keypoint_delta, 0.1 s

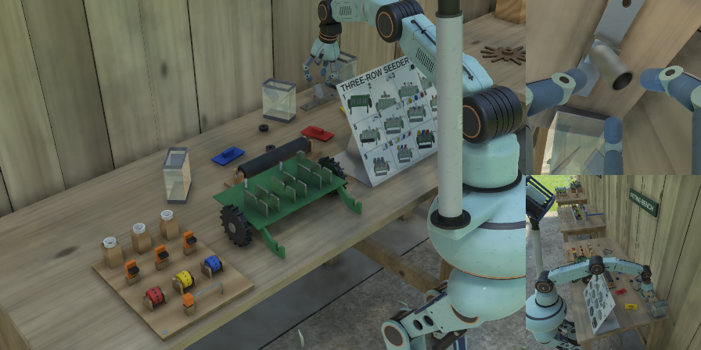R 159 973 2087, -14 98 17, -63 -21 75, 52, tips 0 -34 147, 29 17 146, -29 17 146. Base. Camera 1054, -2 55 84, 100 4 0

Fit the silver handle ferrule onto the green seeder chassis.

R501535496493497507506502491t500504499i495498499m505498499
